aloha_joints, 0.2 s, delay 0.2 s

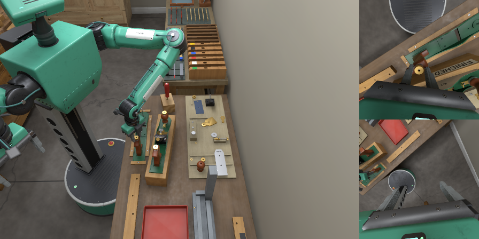R joints 13 118 10 118 126 -97 29, 376 -439 522, 0 0 -100, 0 -100 0, 110. L joints 95 14 -118 118 82 -63 -89, 401 0 138, -1 -1 -100, 23 97 -1, 31. Torso joints 687. Base. Camera 931 -551 1116, -30 58 -76, 90 45 -1
[1.665, 0.240, -2.065, 2.052, 1.427, -1.100, -1.553, 0.29, 0.235, 2.064, 0.169, 2.057, 2.196, -1.685, 0.506, 1.00, 0.687, 0.000, 0.000, 0.000]

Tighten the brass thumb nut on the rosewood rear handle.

[1.633, 0.261, -2.022, 2.054, 1.416, -1.150, -0.660, 0.29, 0.234, 2.070, 0.175, 2.051, 2.203, -1.690, 0.503, 1.00, 0.683, 0.000, 0.000, 0.000]
